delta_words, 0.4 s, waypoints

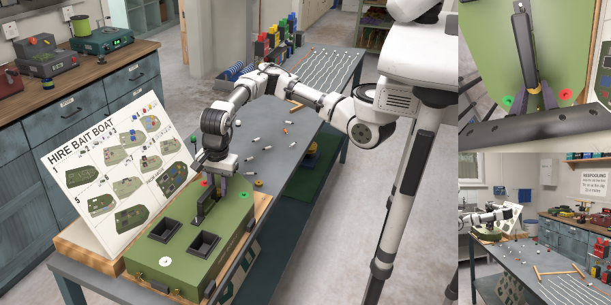R -44 690 862, 0 100 0, -93 0 36, 26. Base. Camera 790, -1 55 84, 100 2 0

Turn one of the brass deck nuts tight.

R right 2 near 1 cw 43 open 6 B500500500
